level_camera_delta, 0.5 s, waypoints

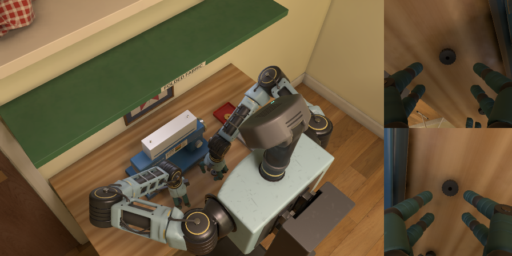R 88 1302 704, -7 100 4, 83 8 -56, 42, tips 19 -29 131, 19 29 131, -19 29 131, -19 -29 131. L -37 1298 590, 19 98 3, -18 0 98, 69, tips 19 42 131, 19 -43 131, -19 -43 131, -19 43 131. Base. Camera 1349, 0 81 58, 100 0 0

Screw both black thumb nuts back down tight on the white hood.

R500529499500500500497t500500500i500499500m500499500r500501500 L501531499500500500470t500485500i500516500m500516500r500484500 B500501501
